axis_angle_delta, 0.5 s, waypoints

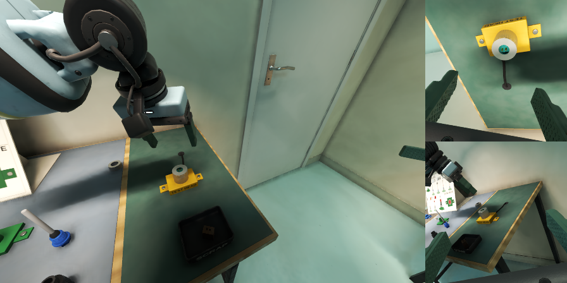R 401 -335 187, 57 82 -7, 80 -57 -19, 110. L 541 74 152, 31 -12 -94, 11 99 -9, 85. Base. Camera 266 -4 333, 83 -4 -56, -5 -100 0

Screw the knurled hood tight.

right position: 0.0 -0.1 0.0; rotation: 0.39 -0.88 -0.26 0.1
left position: -0.3 0.1 2.6; rotation: -0.54 -0.36 0.76 19.3; gripper: 9.0
base: 0.0 0.0 0.0
